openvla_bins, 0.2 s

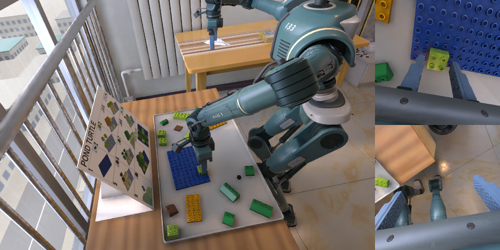R 132 -416 1174, 8 76 64, 19 -64 74, 110. L 52 144 839, 9 76 65, -23 -61 75, 40. Base. Camera 700, -8 -76 -64

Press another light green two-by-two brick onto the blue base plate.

128 128 128 128 128 128 255 125 106 109 127 127 129 94 128 128 128
